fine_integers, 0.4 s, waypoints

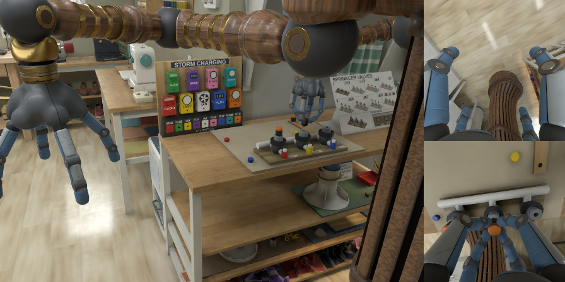R 480 -391 164, 0 0 -100, -95 -30 0, 23, tips 0 -21 178, 22 0 178, 0 21 178, -20 0 179. L 376 624 327, -1 0 -100, 100 -1 -1, 195, tips 0 110 179, 110 0 179, 0 -110 179, -110 0 179. Camera -231 768 639, 68 -60 -41, -66 -75 0
47994,-39106,16405,-25318,18585,-63,2272,0,-2143,17807,2155,-45,17827,-14,2089,17802,-2044,2,17868,37578,62399,32663,-22325,-22042,57,19540,0,10971,17885,10981,0,17880,-1,-10982,17879,-10982,0,17879

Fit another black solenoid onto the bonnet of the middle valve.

47630,-38488,16236,-26813,16357,24,824,0,-1232,17297,685,-33,17048,-7,735,17106,-516,27,17061,37573,62394,32674,-22329,-22046,60,19540,0,10971,17885,10981,0,17880,-1,-10982,17879,-10983,0,17879
